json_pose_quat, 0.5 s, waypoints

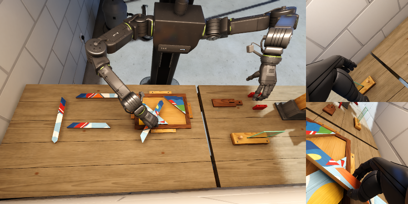R 569 -134 61, -3 0 -100, 44 90 -1, 24, tips 13 19 105, 20 55 105, 6 55 105, -8 35 48, -18 34 44. L 501 278 312, 0 0 -100, -100 0 0, 81, tips 13 10 103, 18 -89 104, 3 -90 105, -11 -90 102, -24 -88 86. Base. Camera 863 -179 826, -48 6 -87, 0 100 7
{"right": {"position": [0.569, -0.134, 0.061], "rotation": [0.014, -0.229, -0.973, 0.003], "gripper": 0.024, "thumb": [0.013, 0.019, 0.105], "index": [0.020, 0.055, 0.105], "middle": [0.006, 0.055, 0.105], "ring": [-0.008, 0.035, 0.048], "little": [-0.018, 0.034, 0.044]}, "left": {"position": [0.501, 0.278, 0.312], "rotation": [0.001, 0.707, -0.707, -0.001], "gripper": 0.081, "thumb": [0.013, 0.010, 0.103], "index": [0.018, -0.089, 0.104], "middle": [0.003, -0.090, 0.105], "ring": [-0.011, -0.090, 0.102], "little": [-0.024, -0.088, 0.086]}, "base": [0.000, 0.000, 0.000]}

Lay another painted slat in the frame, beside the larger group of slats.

{"right": {"position": [0.521, -0.091, 0.061], "rotation": [0.028, 0.146, -0.989, 0.004], "gripper": 0.009, "thumb": [0.014, 0.035, 0.101], "index": [0.019, 0.048, 0.104], "middle": [0.005, 0.047, 0.102], "little": [-0.018, 0.034, 0.043]}, "left": {"position": [0.501, 0.279, 0.312], "rotation": [0.001, 0.707, -0.707, 0.000]}}
